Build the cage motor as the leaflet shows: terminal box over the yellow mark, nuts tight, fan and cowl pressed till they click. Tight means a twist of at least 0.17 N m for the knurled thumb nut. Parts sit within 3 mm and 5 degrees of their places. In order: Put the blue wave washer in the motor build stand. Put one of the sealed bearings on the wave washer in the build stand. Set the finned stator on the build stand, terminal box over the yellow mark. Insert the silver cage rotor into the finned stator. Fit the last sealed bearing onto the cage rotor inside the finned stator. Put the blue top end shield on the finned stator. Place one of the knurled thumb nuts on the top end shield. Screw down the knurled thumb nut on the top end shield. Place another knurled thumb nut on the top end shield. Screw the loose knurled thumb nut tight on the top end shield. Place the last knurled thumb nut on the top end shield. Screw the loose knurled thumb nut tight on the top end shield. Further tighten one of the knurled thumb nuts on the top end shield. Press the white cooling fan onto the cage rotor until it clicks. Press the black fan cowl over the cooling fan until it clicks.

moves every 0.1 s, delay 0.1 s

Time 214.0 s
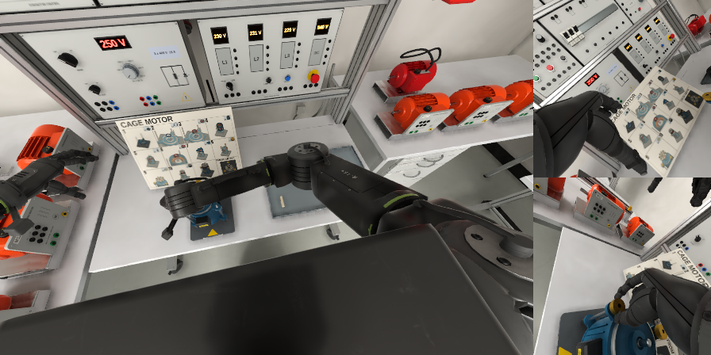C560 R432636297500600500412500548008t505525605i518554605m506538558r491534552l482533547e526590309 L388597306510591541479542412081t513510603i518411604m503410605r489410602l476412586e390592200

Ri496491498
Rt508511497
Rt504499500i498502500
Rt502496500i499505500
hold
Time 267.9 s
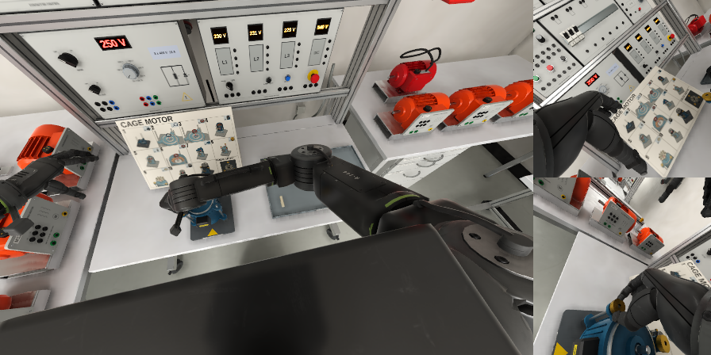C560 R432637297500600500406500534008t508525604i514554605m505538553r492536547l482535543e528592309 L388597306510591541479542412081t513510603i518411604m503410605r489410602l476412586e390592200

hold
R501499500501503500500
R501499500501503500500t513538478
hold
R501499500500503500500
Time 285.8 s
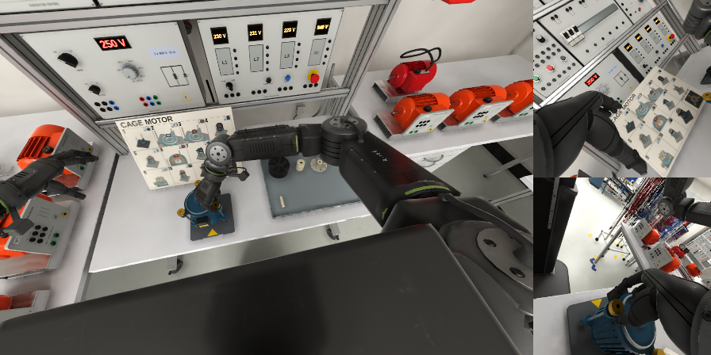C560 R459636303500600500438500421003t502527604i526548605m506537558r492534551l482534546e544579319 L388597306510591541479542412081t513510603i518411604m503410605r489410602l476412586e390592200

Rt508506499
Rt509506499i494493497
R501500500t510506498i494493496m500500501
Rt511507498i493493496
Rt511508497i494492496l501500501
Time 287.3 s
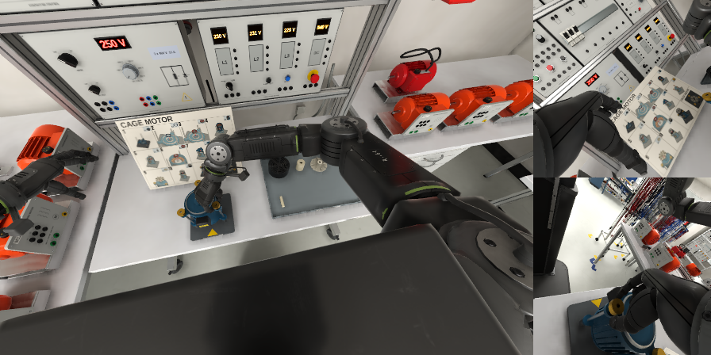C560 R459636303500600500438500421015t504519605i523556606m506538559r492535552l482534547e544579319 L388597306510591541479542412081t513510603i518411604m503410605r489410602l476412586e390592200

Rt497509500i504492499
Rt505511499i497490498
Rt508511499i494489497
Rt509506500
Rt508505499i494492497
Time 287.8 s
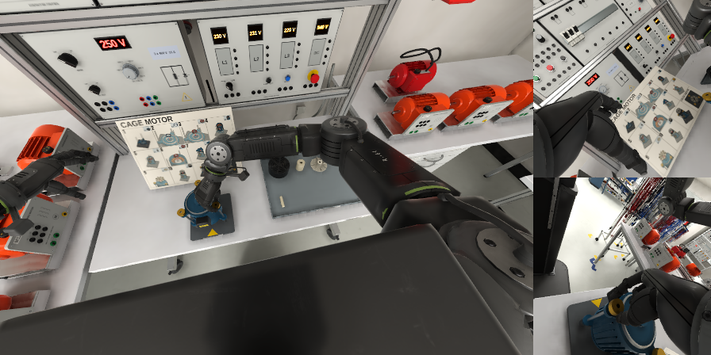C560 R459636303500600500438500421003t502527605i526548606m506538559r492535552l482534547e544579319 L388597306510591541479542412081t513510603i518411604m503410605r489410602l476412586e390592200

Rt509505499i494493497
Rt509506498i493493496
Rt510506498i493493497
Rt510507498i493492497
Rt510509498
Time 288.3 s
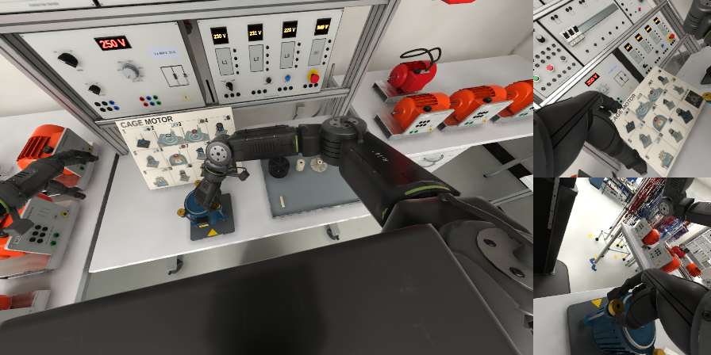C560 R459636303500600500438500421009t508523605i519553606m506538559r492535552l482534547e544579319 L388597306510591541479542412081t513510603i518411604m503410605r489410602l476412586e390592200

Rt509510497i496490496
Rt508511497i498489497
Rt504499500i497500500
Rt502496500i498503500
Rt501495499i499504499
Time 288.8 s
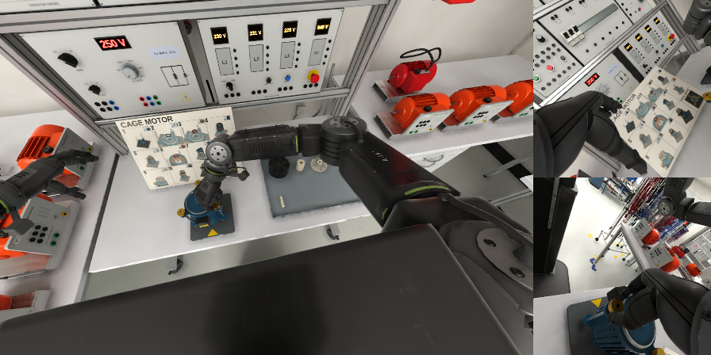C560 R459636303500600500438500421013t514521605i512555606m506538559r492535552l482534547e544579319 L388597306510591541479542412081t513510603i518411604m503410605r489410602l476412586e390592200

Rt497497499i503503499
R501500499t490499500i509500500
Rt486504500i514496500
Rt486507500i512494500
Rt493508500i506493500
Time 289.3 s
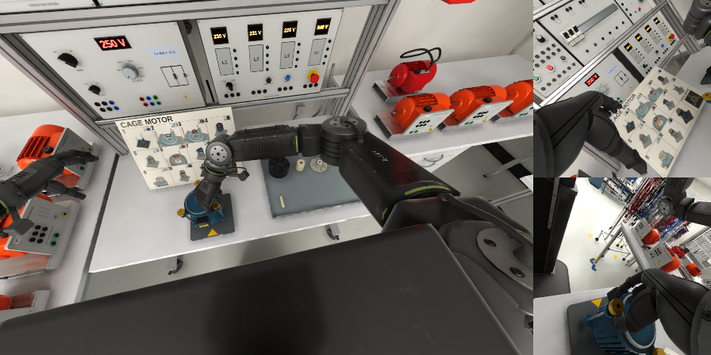C560 R459636303500600500438500421013t502521604i525554606m506538559r492535552l482534547e544579319 L388597306510591541479542412081t513510603i518411604m503410605r489410602l476412586e390592200

Rt502509500i499491499
Rt507511499i494489497
Rt510507499
hold
Rt509505499i495493497
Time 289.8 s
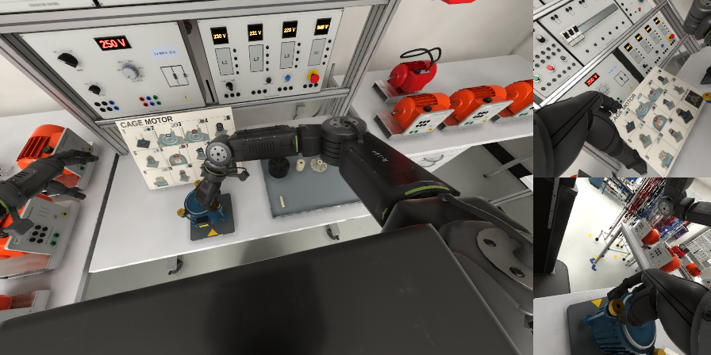C560 R459636303500600500438500421004t502527604i525549605m506538559r492535552l482534547e544579319 L388597306510591541479542412081t513510603i518411604m503410605r489410602l476412586e390592200

Rt509506499i494493497
Rt509506499i493493497
Rt510507498i493492497
Rt510508498i494491497
Rt510509497i495491497
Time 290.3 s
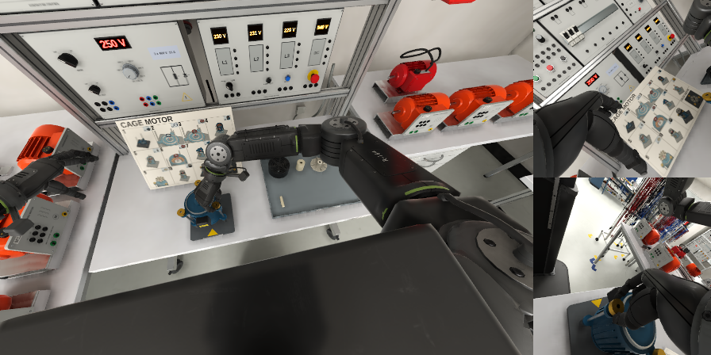C560 R459636303500600500438500421010t509523605i518553606m506538559r492535552l482534547e544579319 L388597306510591541479542412081t513510603i518411604m503410605r489410602l476412586e390592200

Ri497490497
Rt504500500i497500500
Rt503498500i499502500
Rt502495500i499504500
Rt500496499i501503499
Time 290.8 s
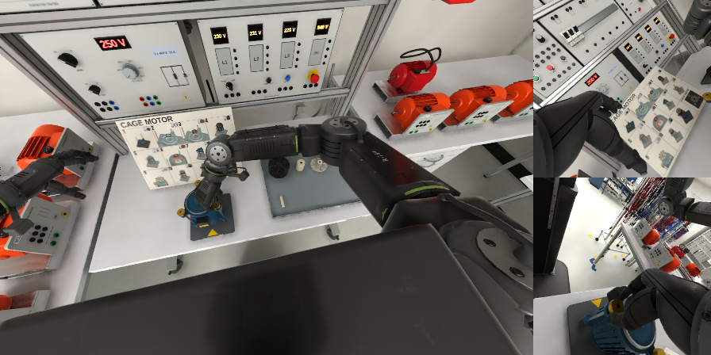C560 R459636303500600500438500421014t515520605i513556606m506538559r492535552l482534547e544579319 L388597306510591541479542412081t513510603i518411604m503410605r489410602l476412586e390592200

Rt493498499i506502499
Rt487502500i512498500
Rt485506500i514495500
Rt490508500i509493500
Rt498509500i501492499
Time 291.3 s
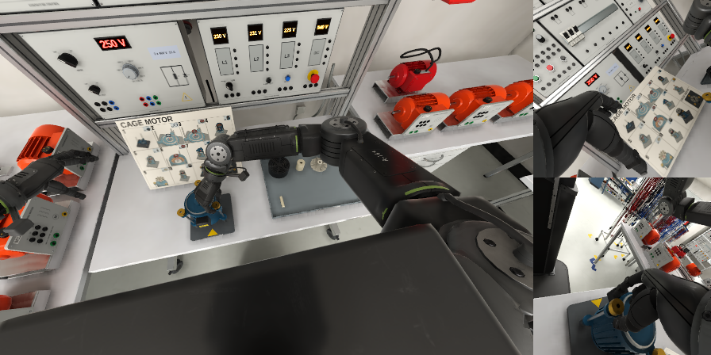C560 R459636303500600500438500421011t500522604i527553606m506538559r492535552l482534547e544579319 L388597306510591541479542412081t513510603i518411604m503410605r489410602l476412586e390592200

Rt505511499i495489498
Rt508511499i493489497
Rt509506500i495492498
Ri495493497
Rt509505499i494493497
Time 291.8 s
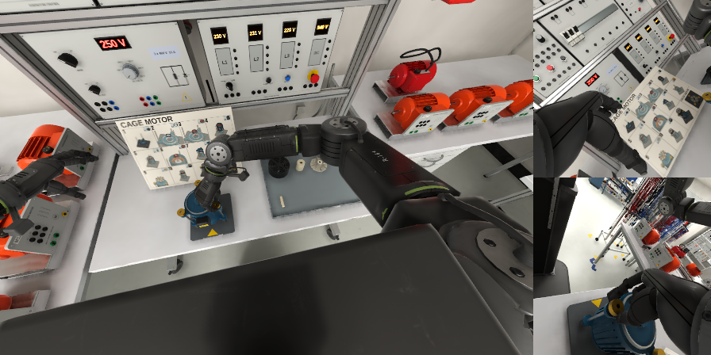C560 R459636303500600500438500421004t502527605i525549606m506538559r492535552l482534547e544579319 L388597306510591541479542412081t513510603i518411604m503410605r489410602l476412586e390592200

Rt510506498
Rt511506498i494492497
Rt511508497i494492496
Rt510509497i494491496
Rt509510497i495490497
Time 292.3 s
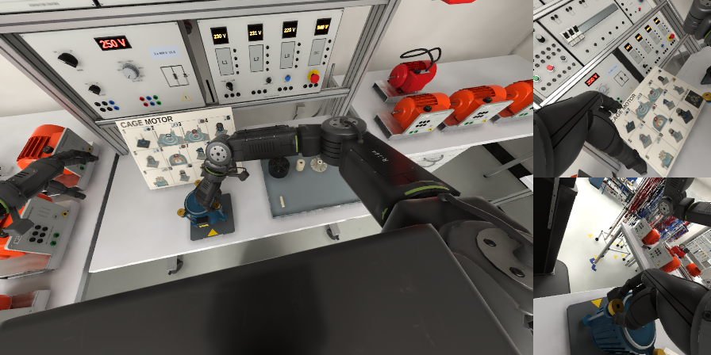C560 R459636303500600500438500421010t510522605i517553606m506538559r492535552l482534547e544579319 L388597306510591541479542412081t513510603i518411604m503410605r489410602l476412586e390592200

Rt508511497
Rt504499500i498501500
Rt502496500i499504500
Rt501495500
Rt496497500i504503500
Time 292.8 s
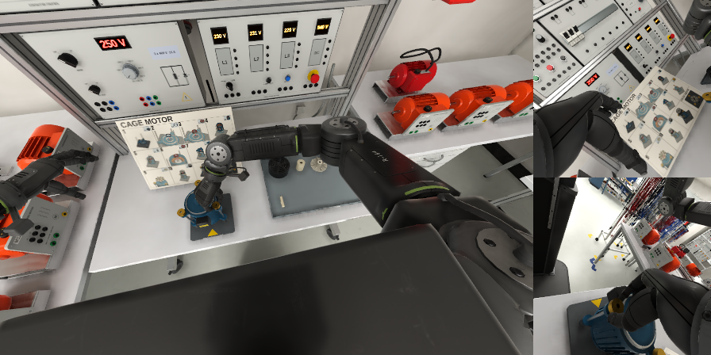C560 R459636303500600500438500421015t515519605i512557606m506538559r492535552l482534547e544579319 L388597306510591541479542412081t513510603i518411604m503410605r489410602l476412586e390592200

Rt489500500i510500500
Rt485505500i514496500
Rt487507500i512494500
Rt495508500i505492499
Rt504510499i498490498
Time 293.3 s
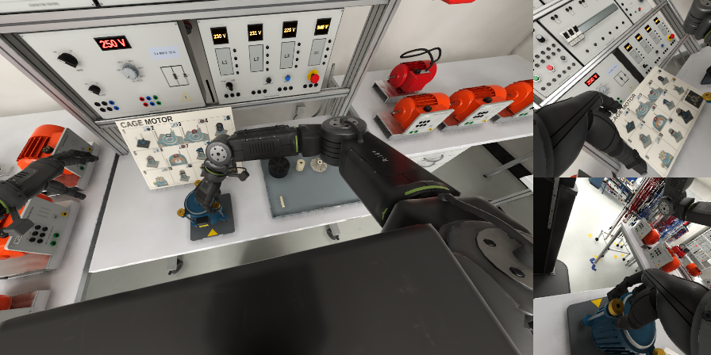C560 R459636303500600500438500421009t499523605i528552606m506538559r492535552l482534547e544579319 L388597306510591541479542412081t513510603i518411604m503410605r489410602l476412586e390592200

Rt508511499i493488497
Rt509507500i494491498
Rt508505500
Rt509505499i495493497
Rt510506498i494493496
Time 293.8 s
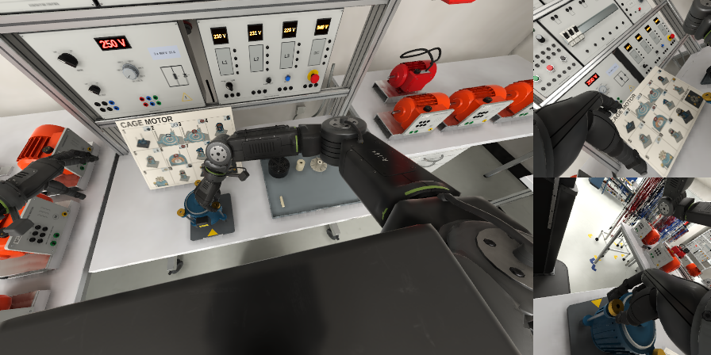C560 R459636303500600500438500421005t503526605i525549606m506538559r492535552l482534547e544579319 L388597306510591541479542412081t513510603i518411604m503410605r489410602l476412586e390592200

Ri493493496
Rt510507497i493492496
Rt510508497i494491497
Rt509509497i495490497
Rt508510497i497490497
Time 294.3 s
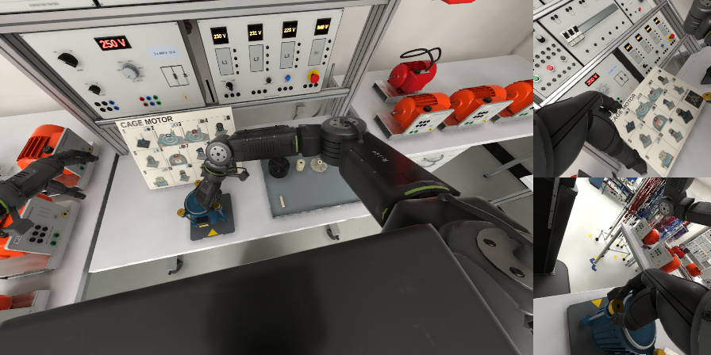C560 R459636303500600500438500421011t511522604i515553606m506538559r492535552l482534547e544579319 L388597306510591541479542412081t513510603i518411604m503410605r489410602l476412586e390592200

Rt504500500i497500500
Rt503497500i499503500
Rt501495500i499504500
Rt498496500i502503500
Rt492499500i508501500
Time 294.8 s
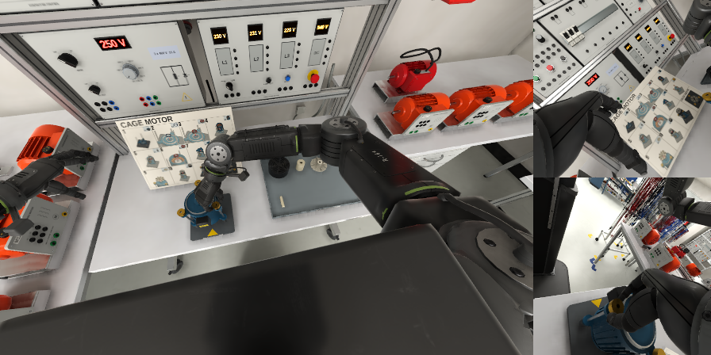C560 R459636303500600500438500421017t515518604i513557606m506538559r492535552l482534547e544579319 L388597306510591541479542412081t513510603i518411604m503410605r489410602l476412586e390592200

Rt486503500i513497500
Rt485507500i513494500
Rt491508500i507493500
Rt500509500i500491499
Rt507511499i495489497
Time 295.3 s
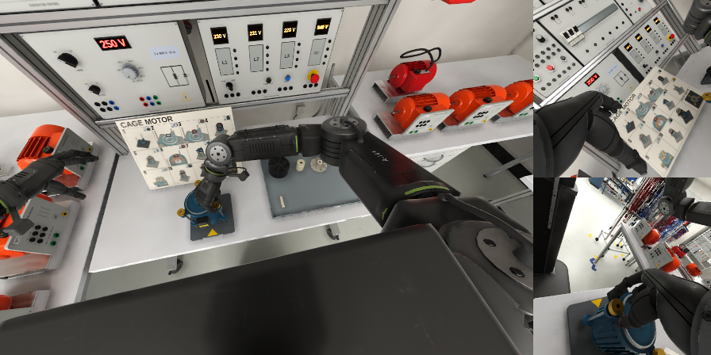C560 R459636303500600500438500421006t499525605i527550606m506538559r492535552l482534547e544579319 L388597306510591541479542412081t513510603i518411604m503410605r489410602l476412586e390592200

Rt509511499i494489497
Rt509506499i495492497
Ri494493497
Rt509505499
Rt510506498i494493496
Rt510507498i493492497
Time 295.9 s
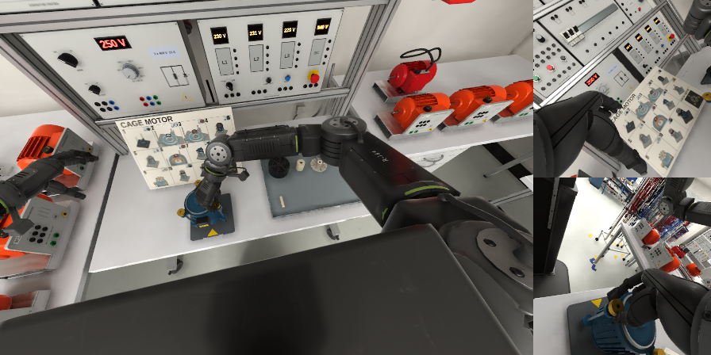C560 R459636303500600500438500421006t504525605i523550606m506538559r492535552l482534547e544579319 L388597306510591541479542412081t513510603i518411604m503410605r489410602l476412586e390592200

Rt511508497
Rt511509498i494491497
Rt510510497
hold
Rt504498500i498502500
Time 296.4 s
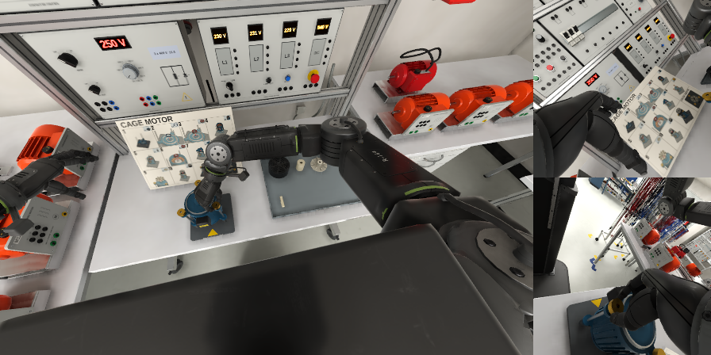C560 R459636303500600500438500421011t513522605i514554606m506538559r492535552l482534547e544579319 L388597306510591541479542412081t513510603i518411604m503410605r489410602l476412586e390592200

Rt502495500i498504500
Rt500495500
Rt495497499i505502499
Rt488501500i511499500
Rt485506500i514495500
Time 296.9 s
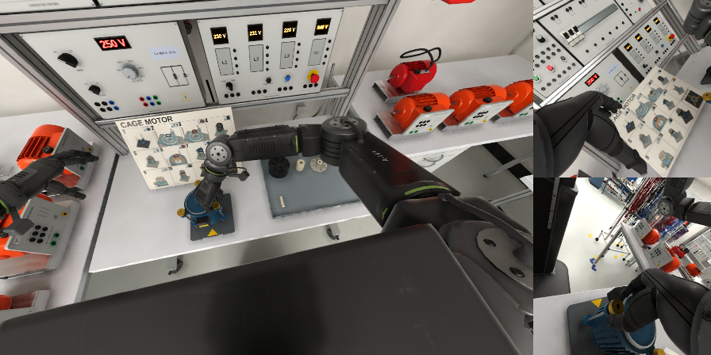C560 R459636303500600500438500421017t512517604i515557606m506538559r492535552l482534547e544579319 L388597306510591541479542412081t513510603i518411604m503410605r489410602l476412586e390592200

Rt489508500i510494500
Rt496509500i503492499
Rt504510499i496490498
Rt508511499i494489497
Rt509506500i495492498
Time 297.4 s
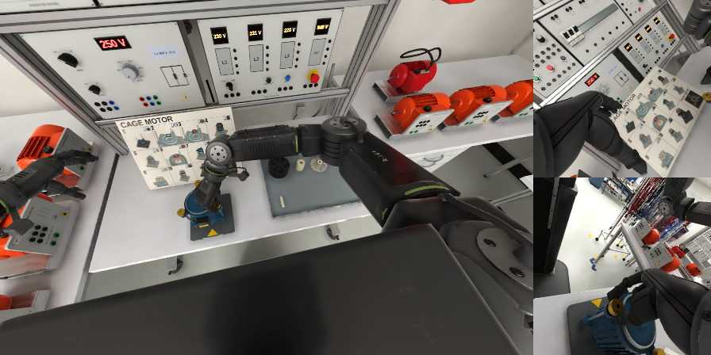C560 R459636303500600500438500421003t501527604i526549605m506538559r492535552l482534547e544579319 L388597306510591541479542412081t513510603i518411604m503410605r489410602l476412586e390592200

Rt509505499i495493497
Rt509505499i494493497
Rt510506498i494493497
Rt510506498i494492497
Rt510507498i494492497
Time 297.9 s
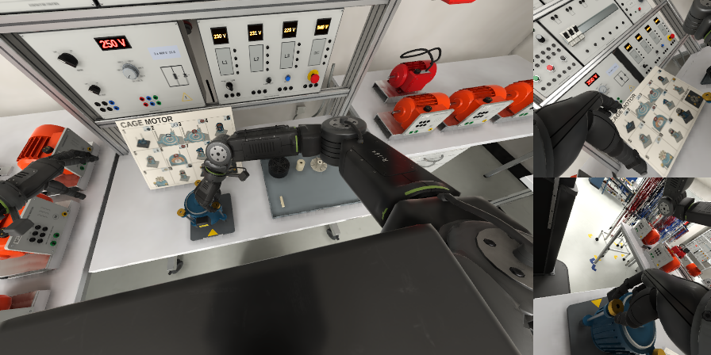C560 R459636303500600500438500421007t505525605i522551606m506538559r492535552l482534547e544579319 L388597306510591541479542412081t513510603i518411604m503410605r489410602l476412586e390592200

Rt510509497i494491496
Rt510510497i495490496
Ri497490497
Rt504499500i498501500
Rt502496500i499504500
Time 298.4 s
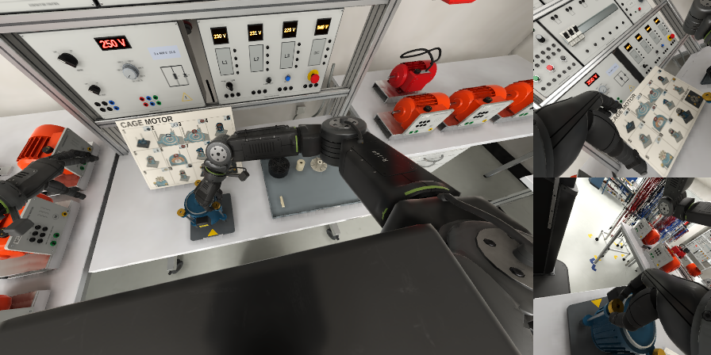C560 R459636303500600500438500421011t514522605i513554606m506538559r492535552l482534547e544579319 L388597306510591541479542412081t513510603i518411604m503410605r489410602l476412586e390592200

Rt501495500i499504500
Rt497497500i503503500
R501500499t491500500i509500500
Rt486504500i514496500
Rt486507500i512494500
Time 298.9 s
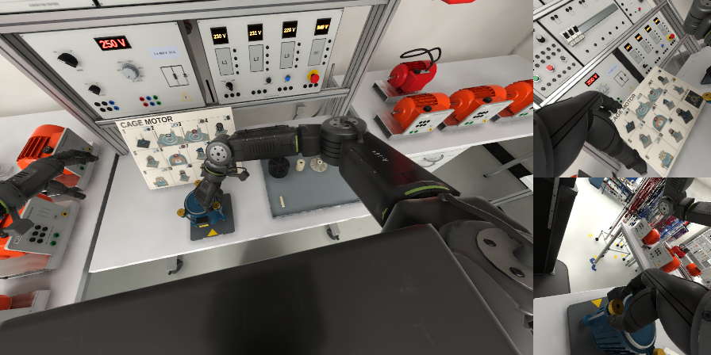C560 R459636303500600500438500421017t509518605i518557606m506538559r492535552l482534547e544579319 L388597306510591541479542412081t513510603i518411604m503410605r489410602l476412586e390592200

Rt493508499i506493499
Rt501510499i498491498
Rt507511499i494489497
Rt509507500i494491498
Rt508505500
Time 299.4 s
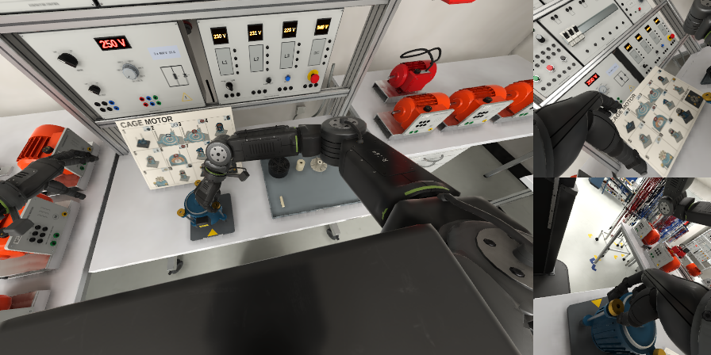C560 R459636303500600500438500421002t502528604i525549605m506538559r492535552l482534547e544579319 L388597306510591541479542412081t513510603i518411604m503410605r489410602l476412586e390592200

Rt508504499
Rt509504499i495493497
Rt510505498i494493496
Rt510505498i493493496
Rt510507498i493492497
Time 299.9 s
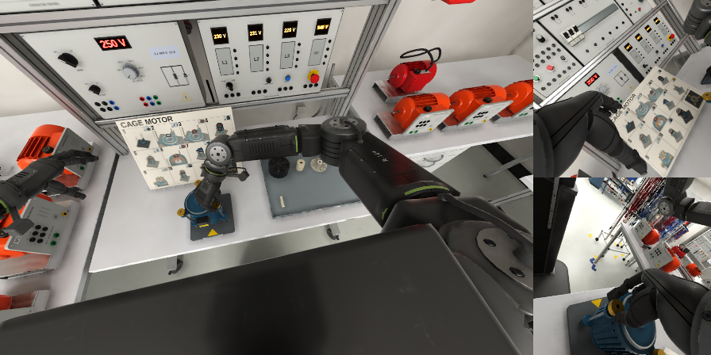C560 R459636303500600500438500421006t506525604i521551606m506538559r492535552l482534547e544579319 L388597306510591541479542412081t513510603i518411604m503410605r489410602l476412586e390592200

Rt510508498i494491497
Rt509509497
Rt505499500i497500500
Rt504497500i499502500
Rt502495500i499504500
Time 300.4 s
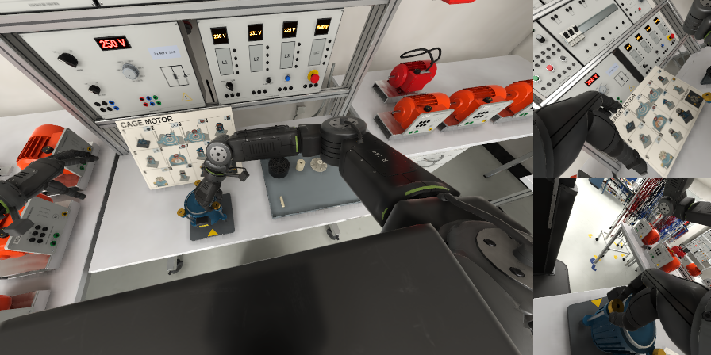C560 R459636303500600500438500421012t514521605i513554606m506538559r492535552l482534547e544579319 L388597306510591541479542412081t513510603i518411604m503410605r489410602l476412586e390592200

Rt500496500i501503500
Rt493498500i506502500
Rt487503500i512498500
Rt485506500i514494500
Rt490508500i509493500
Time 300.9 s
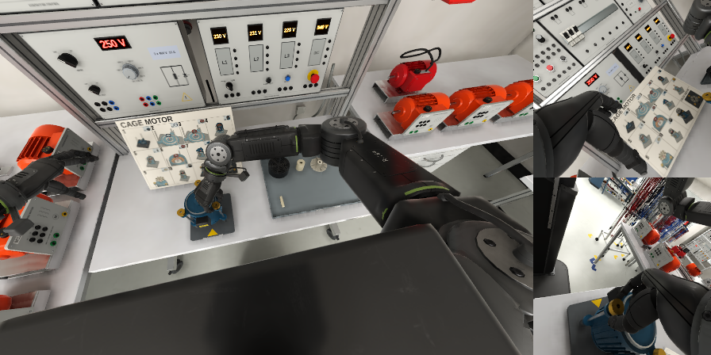C560 R459636303500600500438500421016t506519605i521557606m506538559r492535552l482534547e544579319 L388597306510591541479542412081t513510603i518411604m503410605r489410602l476412586e390592200

Rt498509500i502492499
Rt505511499i495490498
Rt508511499i493489497
Rt509506499i495492497
Ri495493497
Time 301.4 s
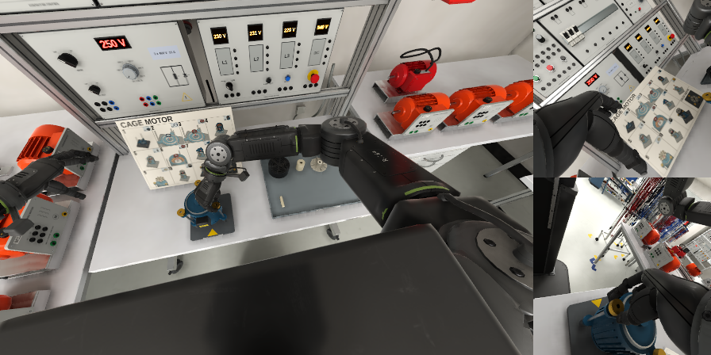C560 R459636303500600500438500421003t501528605i525549606m506538559r492535552l482534547e544579319 L388597306510591541479542412081t513510603i518411604m503410605r489410602l476412586e390592200

Rt510505499i495493497
Rt510506498i494493497
Rt510507498i493493497
Rt510508497
Rt510509497i494491496
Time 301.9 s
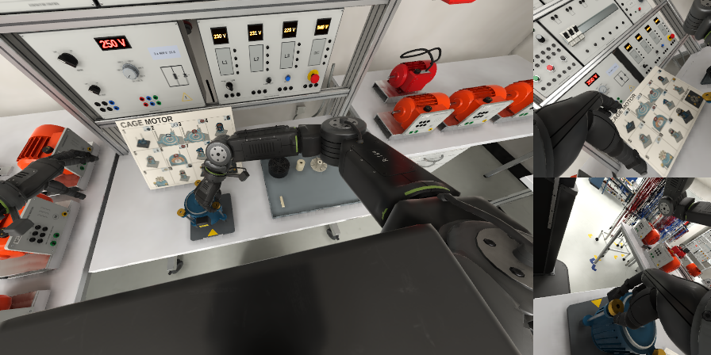C560 R459636303500600500438500421009t507523605i519552606m506538559r492535552l482534547e544579319 L388597306510591541479542412081t513510603i518411604m503410605r489410602l476412586e390592200

Rt509510497i496490497
Rt508511497
Rt504499500i498501500
Rt502496500i499504500
Rt501496500i499504500
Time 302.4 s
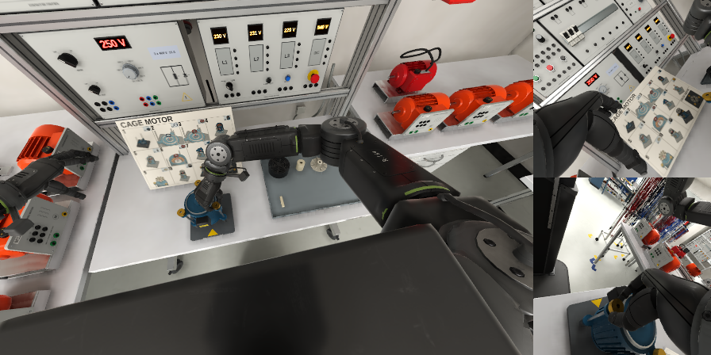C560 R459636303500600500438500421013t514521605i513554606m506538559r492535552l482534547e544579319 L388597306510591541479542412081t513510603i518411604m503410605r489410602l476412586e390592200

Rt496497500i504503500
Rt489500500i510500500
Rt485504500i514496500
Rt487507500i512494500
Rt495508500i505492499
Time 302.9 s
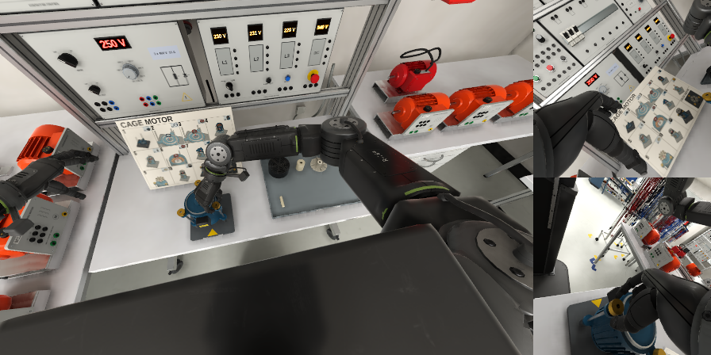C560 R459636303500600500438500421014t503520605i524555606m506538559r492535552l482534547e544579319 L388597306510591541479542412081t513510603i518411604m503410605r489410602l476412586e390592200

Rt503510499i497490498
Rt508511499i493488497
Rt509507499
Ri495492497
Rt509506499i495493497
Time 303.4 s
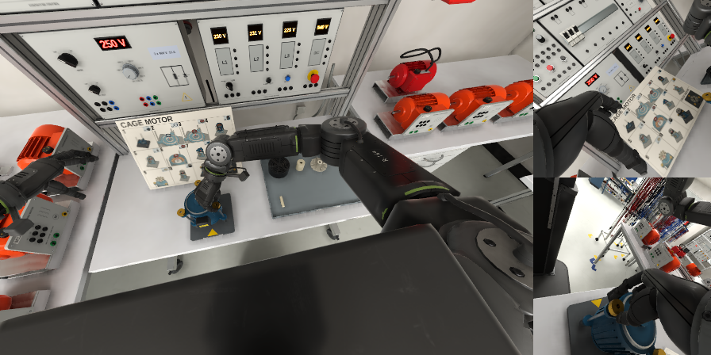C560 R459636303500600500438500421004t502526605i525549606m506538559r492535552l482534547e544579319 L388597306510591541479542412081t513510603i518411604m503410605r489410602l476412586e390592200

Rt509506499i494493497
Rt510507498i493493497
Rt511507498i493492497
Rt511508497i494491496
Rt510509497i495490496
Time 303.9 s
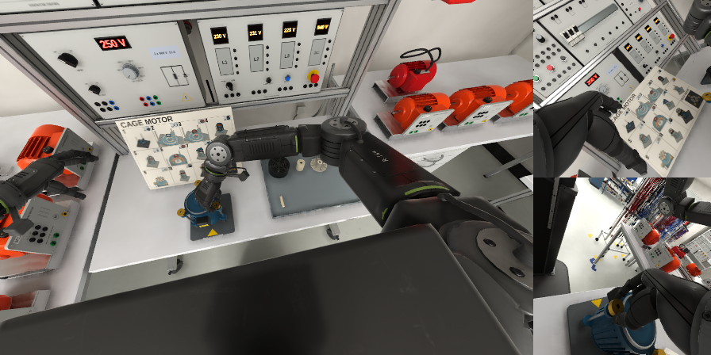C560 R459636303500600500438500421010t509523605i517553606m506538559r492535552l482534547e544579319 L388597306510591541479542412081t513510603i518411604m503410605r489410602l476412586e390592200

Rt509511497
Rt504500500i498500500
Rt502497500i499503500
Rt501496500i499505500
Rt498497500i502503500
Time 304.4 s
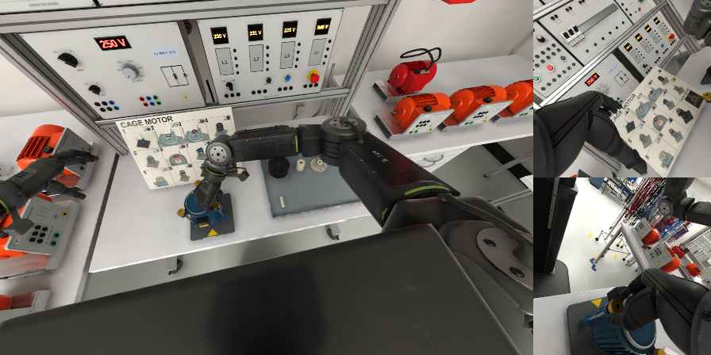C560 R459636303500600500438500421015t515519605i512556606m506538559r492535552l482534547e544579319 L388597306510591541479542412081t513510603i518411604m503410605r489410602l476412586e390592200

Rt492499500i508501500
Rt486503500i513497500
Rt485506500i513494500
Rt492507500i508493500
Rt500509499i500491498
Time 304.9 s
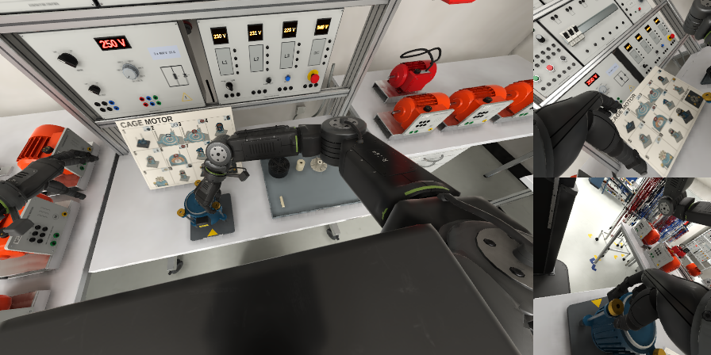C560 R459636303500600500438500421010t499522605i527553606m506538559r492535552l482534547e544579319 L388597306510591541479542412081t513510603i518411604m503410605r489410602l476412586e390592200

Rt507511499i495489497
Rt508511499i493489497
Rt509506500i495492498
Rt509505499i495493497
Rt509506499i494493497
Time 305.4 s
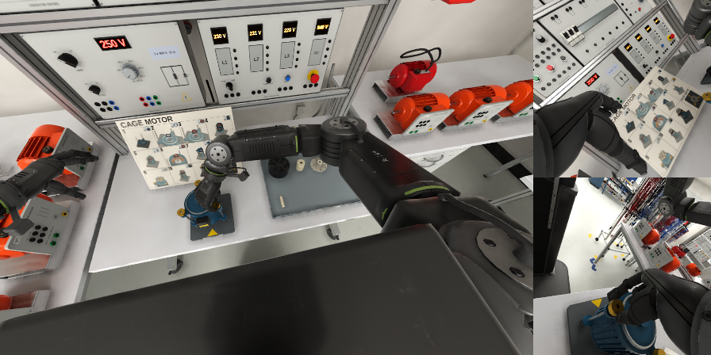C560 R459636303500600500438500421004t503527605i525549606m506538559r492535552l482534547e544579319 L388597306510591541479542412081t513510603i518411604m503410605r489410602l476412586e390592200

Rt510506498i493493497
Rt511507498i493493497
Rt511508497i494492496
R501500500t511509497i495491496
Rt509510497i496490497
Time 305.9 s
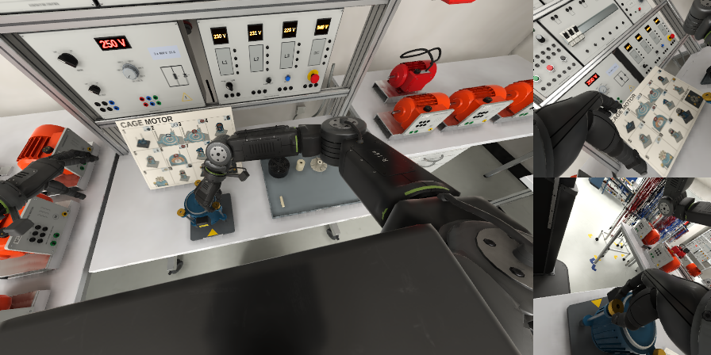C560 R459636303500600500438500421011t510522605i516553606m506538559r492535552l482534547e544579319 L388597306510591541479542412081t513510603i518411604m503410605r489410602l476412586e390592200

hold
Rt503498500i498502500
Rt502495500i499504500
Rt500495500i500504500
Rt494497500i505502500
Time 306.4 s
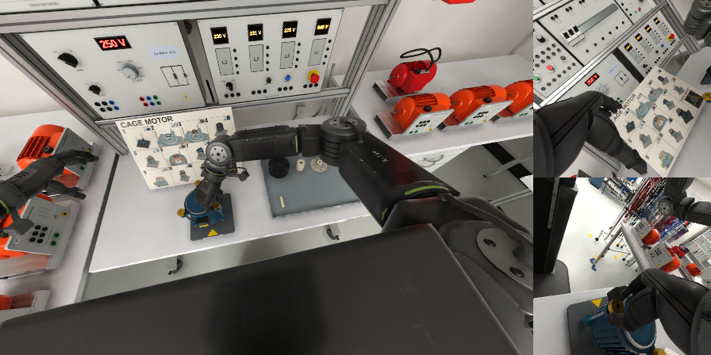C560 R459636303500600500438500421016t515518605i512557606m506538559r492535552l482534547e544579319 L388597306510591541479542412081t513510603i518411604m503410605r489410602l476412586e390592200

Rt488501500i511499500
Rt485506500i514495500
Rt489508500i510494500
Rt497509500i504492499
Rt505510499i497490498
